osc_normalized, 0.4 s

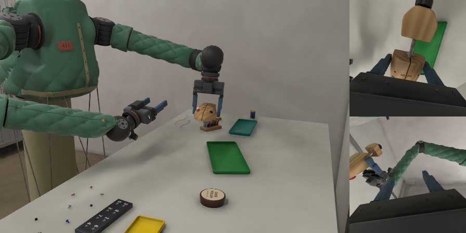R 660 -14 200, 0 96 26, -100 0 0, 76. L 824 93 163, -1 -13 -99, 92 38 -6, 82. Camera 1408 -907 459, -57 78 -26, 81 59 0

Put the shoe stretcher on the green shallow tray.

[0.000, -0.003, 0.002, 0.000, 0.000, 0.001, -0.38, 0.363, -0.037, -0.408, 0.167, 0.025, 0.281, -0.32]
